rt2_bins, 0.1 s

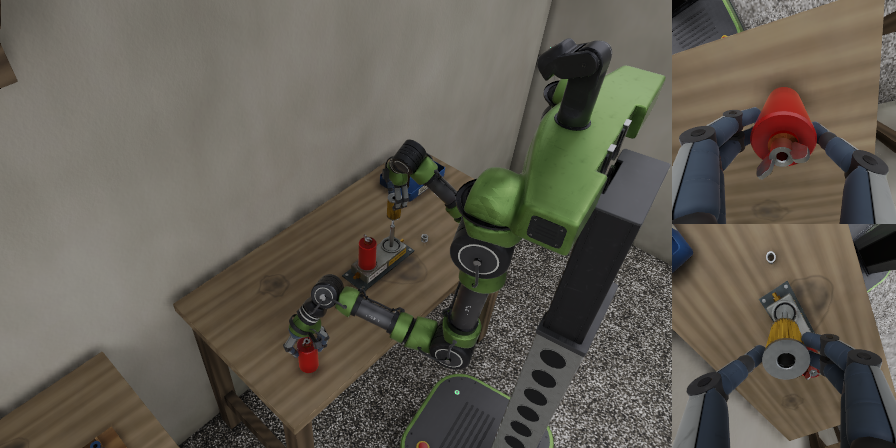R 502 -157 1077, 0 0 -100, -82 58 0, 38, tips 0 -27 145, 12 27 146, -12 28 147. L 467 358 907, 0 0 -100, 50 87 0, 49, tips 0 34 145, 12 -33 146, -12 -32 146. Base. Camera -148 1029 2304, 42 -57 -70, -81 -58 -2

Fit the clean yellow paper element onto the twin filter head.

0 128 128 124 128 128 128 209 128 128 128 128 128 128 128 128 128 128 128 128 128 128 128 186 128 128 128 128 128 128 128 128 128 128 128 128
